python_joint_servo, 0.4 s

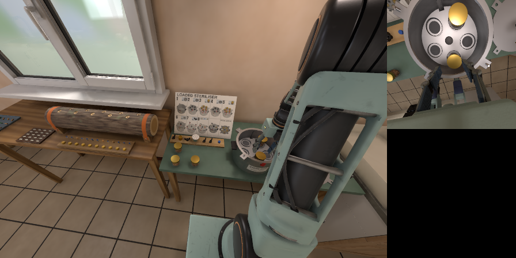R joints 2 20 -25 116 12 46 -33, 420 -165 188, 1 0 -100, -1 -100 0, 64. Torso joints 366. Base. Camera 1 143 724, 70 7 -71, 11 -99 0
arm.servo_j([0.031, 0.357, -0.434, 2.023, 0.214, 0.797, -0.582])
arm.gripper.move(0.064)
torso.move(0.366)
base.move(0.000, 0.000, 0.000)

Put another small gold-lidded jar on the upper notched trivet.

arm.servo_j([-0.139, 0.252, -0.385, 2.089, 0.127, 0.824, -0.426])
